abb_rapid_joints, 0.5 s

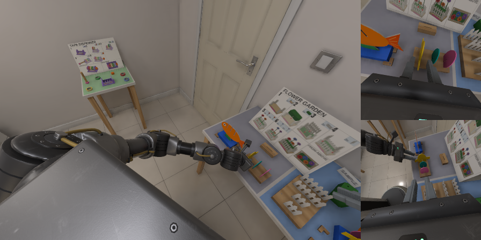R joints 39 76 -43 118 -47 10 -114, 473 -329 273, 37 66 -66, 87 -49 0, 20. L joints 40 9 -75 89 -5 -58 -120, 563 -80 94, 66 -37 -66, -49 -87 0, 30. Torso joints 809. Camera 116 42 742, 56 36 -75, 54 -84 0
T_ROB_R: MoveAbsJ [38.7,76.4,-43.2,118.4,-47.2,9.5,-113.9], vmax, fine, tool0;
T_ROB_R: g_MoveTo 19.8;
T_ROB_L: MoveAbsJ [39.9,8.8,-75.4,88.9,-4.9,-57.8,-120.4], vmax, fine, tool0;
T_ROB_L: g_MoveTo 30.2;
Set_torso [808.7];

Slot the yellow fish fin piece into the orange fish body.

T_ROB_R: MoveAbsJ [38.7,76.5,-43.1,118.6,-47.2,9.4,-113.8], vmax, fine, tool0;
T_ROB_L: MoveAbsJ [41.1,4.7,-76.6,77.7,-3.3,-51.2,-120.7], vmax, fine, tool0;
T_ROB_L: g_MoveTo 16.2;
